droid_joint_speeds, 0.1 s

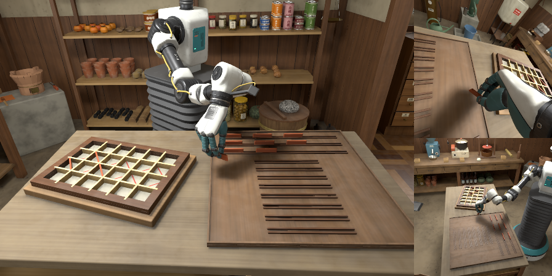R joints 55 19 63 -19 -99 72, 594 -489 73, 13 7 -99, 3 -100 -6, 0, tips 16 39 124, 22 55 125, 4 53 123, -9 38 59, -21 38 55. Torso joints 305. Base. Camera 1042 -1041 531, -58 65 -50, 76 65 -3

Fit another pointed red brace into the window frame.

[0.00, 0.00, 0.00, 0.00, 0.00, 0.00, 1.00, 0.000, 0.000, 0.000, 0.000, 0.000, 0.000, 0.000, 0.000, 0.000, 0.000, 0.000, 0.000, 0.000, 0.000, 0.000, 0.000, 0.003, 0.001, -0.57]
